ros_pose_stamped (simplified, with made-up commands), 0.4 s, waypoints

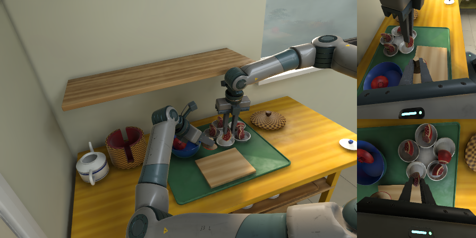R 674 -56 100, 15 -2 -99, -43 -90 -5, 24. L 648 80 124, 0 -69 -73, -100 -2 1, 18. Base. Camera 85 535 697, 73 -43 -53, -55 -83 -10
right_pose: {position: {x: 0.6741, y: -0.0558, z: 0.0998}, orientation: {x: -0.972, y: 0.221, z: -0.078, w: 0.006}}
right_gripper: {position: 0.0237}
left_pose: {position: {x: 0.6483, y: 0.0798, z: 0.1237}, orientation: {x: 0.663, y: -0.651, z: 0.260, w: 0.263}}
left_gripper: {position: 0.0182}
base: {forward: 0.0000, left: 0.0000, turn_left: 0.000}

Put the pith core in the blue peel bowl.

right_pose: {position: {x: 0.6859, y: -0.0625, z: 0.0969}, orientation: {x: -0.972, y: 0.219, z: -0.086, w: -0.005}}
right_gripper: {position: 0.0209}
left_pose: {position: {x: 0.7331, y: 0.1092, z: 0.1200}, orientation: {x: 0.764, y: -0.546, z: 0.277, w: 0.202}}
left_gripper: {position: 0.0127}
base: {forward: 0.0001, left: 0.0002, turn_left: 0.000}
